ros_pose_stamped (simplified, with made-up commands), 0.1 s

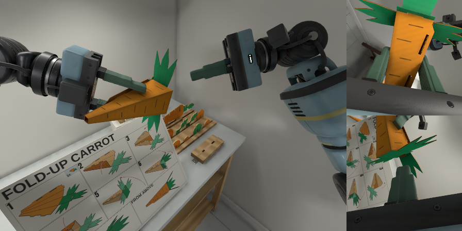R 533 -34 1209, -9 96 -27, 44 28 85, 0. L 463 85 1187, 17 -90 -41, 16 -39 91, 44. Base. Camera 190 3 1351, 81 3 -59, 4 -100 0
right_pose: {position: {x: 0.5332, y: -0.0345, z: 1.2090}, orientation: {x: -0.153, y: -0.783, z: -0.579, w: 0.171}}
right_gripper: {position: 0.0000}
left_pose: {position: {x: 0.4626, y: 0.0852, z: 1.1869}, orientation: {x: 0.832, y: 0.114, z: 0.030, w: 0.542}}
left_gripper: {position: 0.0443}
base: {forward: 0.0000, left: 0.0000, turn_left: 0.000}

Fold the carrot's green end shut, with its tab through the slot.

right_pose: {position: {x: 0.5355, y: -0.0287, z: 1.2149}, orientation: {x: -0.160, y: -0.751, z: -0.620, w: 0.164}}
right_gripper: {position: 0.0001}
left_pose: {position: {x: 0.4668, y: 0.0834, z: 1.1906}, orientation: {x: 0.812, y: 0.185, z: 0.022, w: 0.553}}
left_gripper: {position: 0.0354}
base: {forward: 0.0001, left: 0.0000, turn_left: 0.000}
